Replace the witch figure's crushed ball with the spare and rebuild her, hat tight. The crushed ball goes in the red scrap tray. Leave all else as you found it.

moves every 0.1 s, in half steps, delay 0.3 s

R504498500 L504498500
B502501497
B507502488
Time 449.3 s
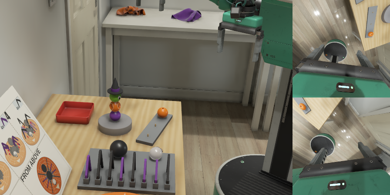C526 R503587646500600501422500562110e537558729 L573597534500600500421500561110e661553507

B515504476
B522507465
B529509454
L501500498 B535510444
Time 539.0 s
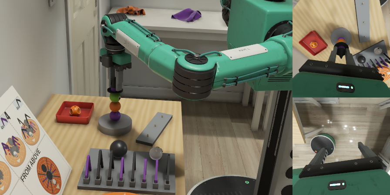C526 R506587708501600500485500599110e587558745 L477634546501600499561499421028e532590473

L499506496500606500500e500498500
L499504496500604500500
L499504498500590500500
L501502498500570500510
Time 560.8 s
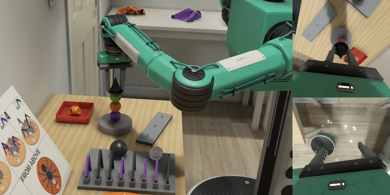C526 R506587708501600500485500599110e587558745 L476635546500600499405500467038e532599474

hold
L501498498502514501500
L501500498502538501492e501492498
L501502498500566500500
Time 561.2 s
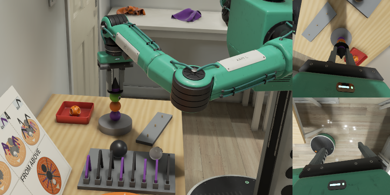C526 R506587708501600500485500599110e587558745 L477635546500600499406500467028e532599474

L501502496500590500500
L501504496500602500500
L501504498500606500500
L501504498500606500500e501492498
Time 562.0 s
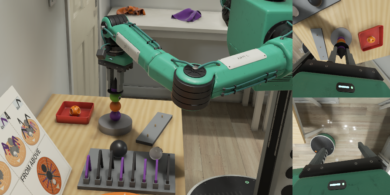C526 R506587708501600500485500599110e587558745 L477635546500600500423500563028e532596473

L501504496500606500500e501494498
L501504496500606500500
L501504496500608500500
L501504496500608500500
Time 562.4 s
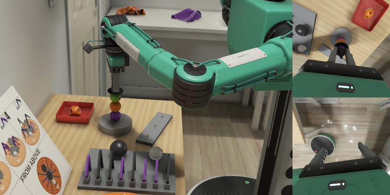C526 R506587708501600500485500599110e587558745 L477635546500600500489500599028e532596473

L501504496500606500500e500496500
L501504496500606500500
L501504496500606500500
L501504496500606500500e497494503
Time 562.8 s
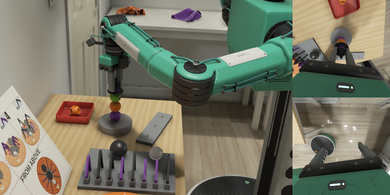C526 R506587708501600500485500599110e587558745 L477635546501600500562499578028e532595473

L501504496500608500500
L501504496500608500500
L501504496500606500500
L501504498499606502500e496496505
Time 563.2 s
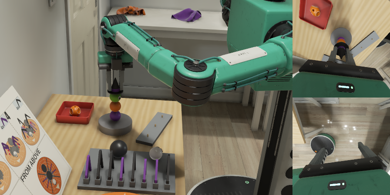C526 R506587708501600500485500599110e587558745 L477635546501600500597499523028e532593473

L501504498499606502500
L501504496500608500500
L501504496500608500500
L501504496500606500500e500498500
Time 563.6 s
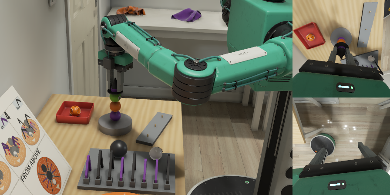C526 R506587708501600500485500599110e587558745 L477635546501600500580499440028e532593473

L501504498500606500500
L499504498500606500500
L499502498500606500500e500498500
L501502498500598500500
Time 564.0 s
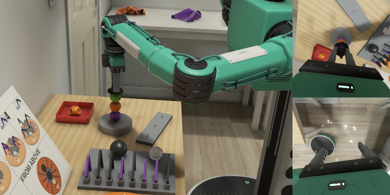C526 R506587708501600500485500599110e587558745 L477635546501600499515499401028e532592473

L501500498502580501500
L501500498502552501510
L501500498500524500500
hold
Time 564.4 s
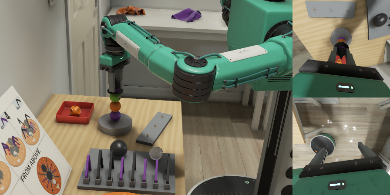C526 R506587708501600500485500599110e587558745 L477635546501600499443500418028e532591473

hold
L502498499501486502500
L503498497501462502500e500498500
L503498497500434500500
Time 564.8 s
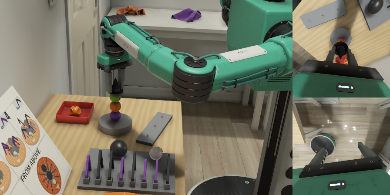C526 R506587708501600500485500599110e587558745 L476635546501600499425500433038e532591473

L502496499500412500500
L502498501500400500500e496502505
L502496499500394500500
L502496499500394500500
